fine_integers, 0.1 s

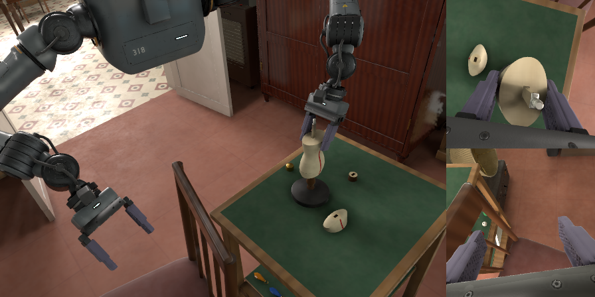R 531 -304 230, 67 30 -68, 41 -91 0, 94. L 486 233 215, 10 -44 -89, -97 -22 0, 56. Base. Camera 1032 -280 820, -71 31 -63, 49 86 -12
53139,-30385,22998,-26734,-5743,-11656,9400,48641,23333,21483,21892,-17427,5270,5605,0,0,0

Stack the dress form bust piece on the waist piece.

53137,-30396,23003,-26735,-5743,-11656,9400,48641,23331,21385,21895,-17428,5264,7605,4,-12,0
